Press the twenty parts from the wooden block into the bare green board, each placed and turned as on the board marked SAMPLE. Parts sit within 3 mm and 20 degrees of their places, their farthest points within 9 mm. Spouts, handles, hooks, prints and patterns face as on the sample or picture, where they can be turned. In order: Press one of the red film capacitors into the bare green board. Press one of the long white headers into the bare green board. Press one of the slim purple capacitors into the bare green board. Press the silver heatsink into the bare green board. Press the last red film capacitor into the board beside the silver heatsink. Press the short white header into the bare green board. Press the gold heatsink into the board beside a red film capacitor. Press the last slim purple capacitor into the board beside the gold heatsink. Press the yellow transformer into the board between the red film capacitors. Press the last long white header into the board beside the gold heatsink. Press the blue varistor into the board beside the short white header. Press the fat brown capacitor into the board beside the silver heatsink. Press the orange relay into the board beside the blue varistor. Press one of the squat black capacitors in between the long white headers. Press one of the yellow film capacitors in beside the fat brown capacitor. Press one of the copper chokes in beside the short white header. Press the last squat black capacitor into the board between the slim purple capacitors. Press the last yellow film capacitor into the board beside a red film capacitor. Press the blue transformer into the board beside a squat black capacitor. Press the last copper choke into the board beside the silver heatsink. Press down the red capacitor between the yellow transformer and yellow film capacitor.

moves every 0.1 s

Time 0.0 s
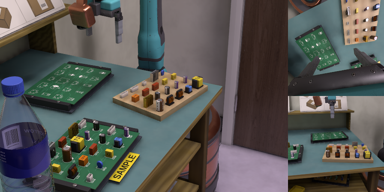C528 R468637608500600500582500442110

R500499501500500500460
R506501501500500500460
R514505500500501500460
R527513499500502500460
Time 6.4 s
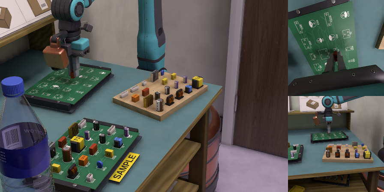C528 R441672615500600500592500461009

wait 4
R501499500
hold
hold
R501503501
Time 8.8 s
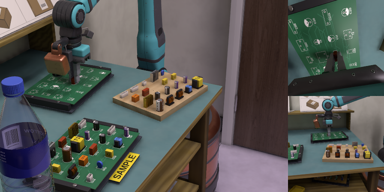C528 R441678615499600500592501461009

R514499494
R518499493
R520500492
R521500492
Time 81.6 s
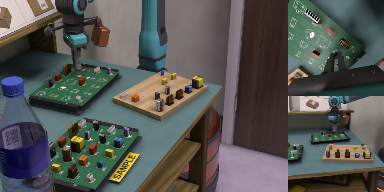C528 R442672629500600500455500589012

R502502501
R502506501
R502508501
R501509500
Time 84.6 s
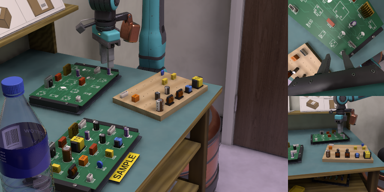C528 R471667623499600500444499583036

R574497485500492499500
R574498485500492499500
R574499485500492499500
R574500485500492499500
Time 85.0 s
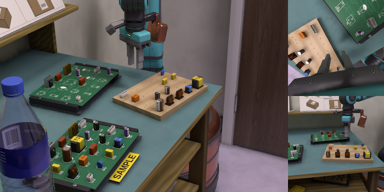C528 R492667619499600500438499579036

R574501485500492499500
R574502485500493499500
R574503485499493499500
R573504486499493499500
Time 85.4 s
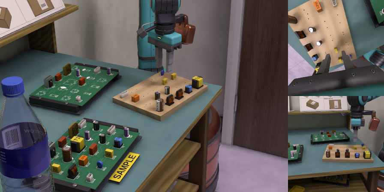C528 R519668614499600500431499573036

R570505486499492499500
R565506487500492499500
R553507490500492499500
R540507492500493499500
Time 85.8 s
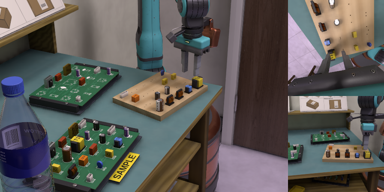C528 R539670610499600500425499566036

R524504496500495499500
hold
hold
hold
hold
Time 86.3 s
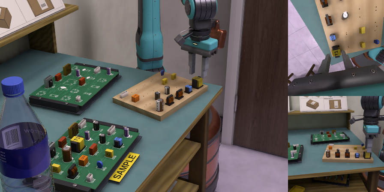C528 R544671610500600500423500564036

hold
hold
R499499502
hold
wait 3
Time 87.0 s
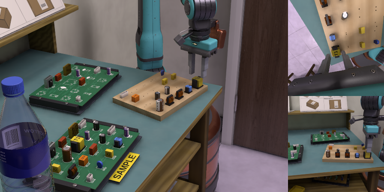C528 R544671610500600500423500564036

R499509501
R499519501
R499525501
R500522501
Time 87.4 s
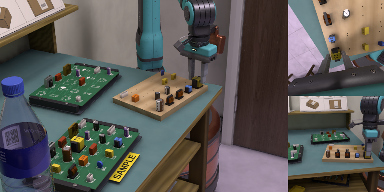C528 R543677610500600500423500564036

R500515502
hold
hold
R500500501
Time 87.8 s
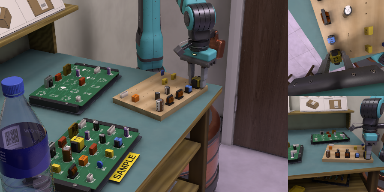C528 R544680610500600500423500564036

R500500501500500500464
hold
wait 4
R499495501
R499490501
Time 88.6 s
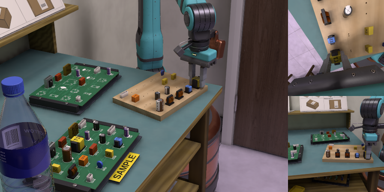C528 R544680610500600500423500564029

R500483501
R499478502
R494475502499505500500
R484474503499511500500
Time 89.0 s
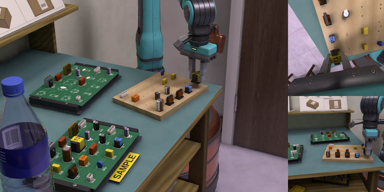C528 R543674610500600500423500564029

R469478504500519500500
R454483505500523500500
R441488506500525500500
R433491507500525500500
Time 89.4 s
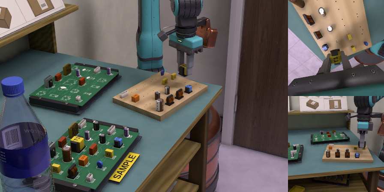C528 R531668610500600500440500580029

R430491508500526501500
R429493508500526501500
R429494508500526501500
R428495508500526501500
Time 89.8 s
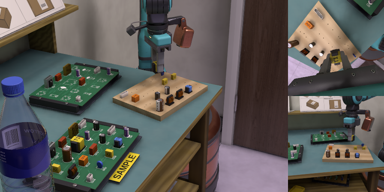C528 R508666612501600500466500594029

R428496508500526501500
R428497508500526501500
R428498507500526501500
R428498507500526501500
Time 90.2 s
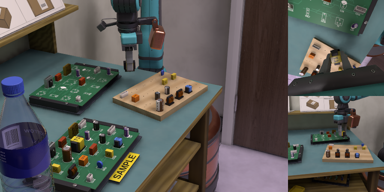C528 R488665613501600500491500600029

R428499507500526501500
R428500508500526501500
R428502508500526501500
R428504507500526501500
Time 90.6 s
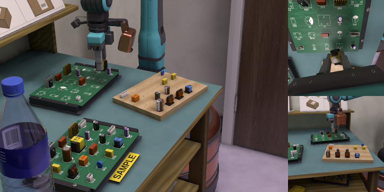C528 R461666615501600500524500597029

R432506507500525502500
R438509506500525502500
R454514505500525501500
R470518504500528501500
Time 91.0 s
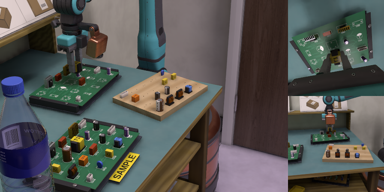C528 R441668617500600500550500586029

R485515502500536500500
R494508501500545501500
R499501501500552500500
R500499500500555500500
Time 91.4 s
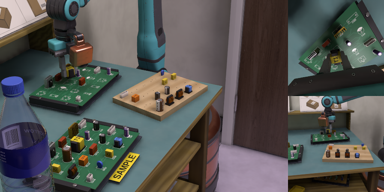C528 R437672617500600500584500555029

R501499501500556500500
R500499500500556500500
R501499501500556501500
R500499501500554501500
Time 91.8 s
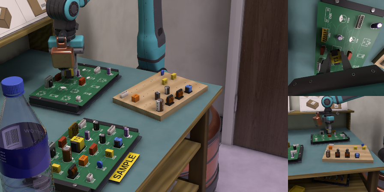C528 R437672617500600500600500502029

R501499501500539500500
hold
R501499500500507500500
hold
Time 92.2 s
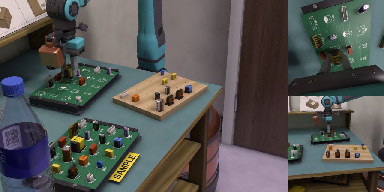C528 R437672617500600500592500461029

hold
R500498501
R500500501
R500503501
R500507501
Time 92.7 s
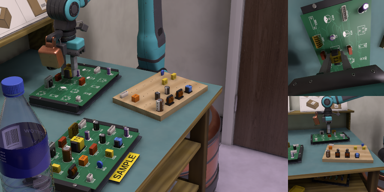C528 R437673617500600500592500461029

R500508501
R501509501
R501509501
R501510501
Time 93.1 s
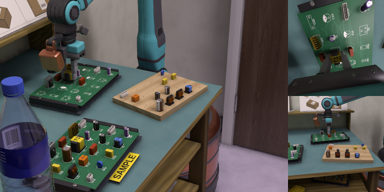C528 R437676617500600500592500461029

R500509500
R500507501
hold
R500504501
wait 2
R500502501
